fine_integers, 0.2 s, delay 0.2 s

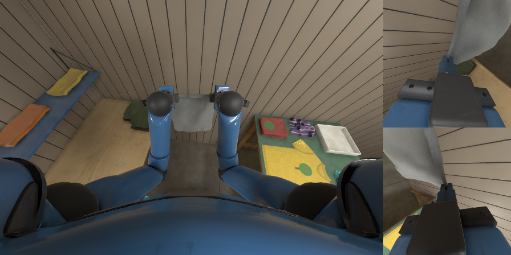R 548 -118 539, 79 0 -61, 61 -1 79, 4. L 548 97 539, 80 0 -61, -61 1 -80, 3. Base. Head 0 58. Camera 101 0 968, 53 0 -85, 0 -100 0
54781,-11810,53938,16758,16691,8310,427,54771,9727,53887,-16653,16745,-8253,278,0,0,0,3,10116

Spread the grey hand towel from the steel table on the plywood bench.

50709,-11172,47720,17591,17698,7251,129,50702,10294,47663,-17658,17575,-7310,105,21,-5,0,9,10114
